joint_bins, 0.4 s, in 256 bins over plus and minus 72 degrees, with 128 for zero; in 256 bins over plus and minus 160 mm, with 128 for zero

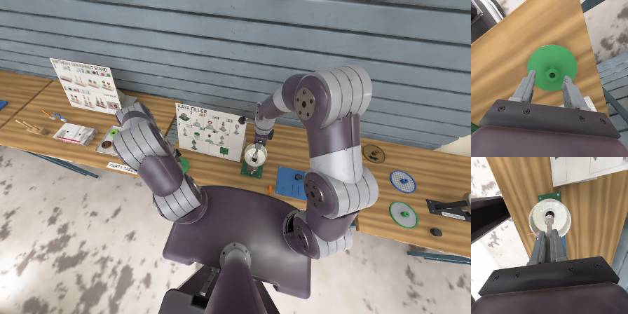R joints -29 27 12 107 0 33 119, 389 -2 1063, -1 0 -100, 100 0 -1, 11. L joints 47 44 55 69 1 11 -87, 301 442 823, 0 0 -100, 63 78 0, 54. Torso joints 831. Base. Camera 4 17 1686, 43 10 -90, 23 -97 0

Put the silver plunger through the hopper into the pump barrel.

128 136 133 126 128 117 128 0 128 128 128 128 128 128 128 145 128 128 128 128
